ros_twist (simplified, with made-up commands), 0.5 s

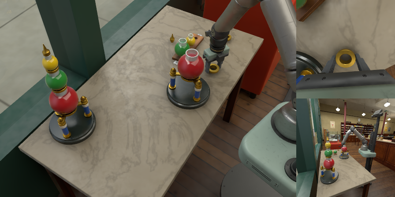R 498 -109 20, 0 0 -100, -27 -96 0, 57. Base. Camera -106 814 1085, 49 -41 -77, -67 -74 -3

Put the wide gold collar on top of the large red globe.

twist: {linear: {x: -0.001, y: 0.020, z: 0.187}, angular: {x: 0.00, y: 0.00, z: 0.00}}
gripper: {position: 0.047}
cmd_vel: {linear: {x: 0.000, y: 0.000}, angular: {z: 0.000}}
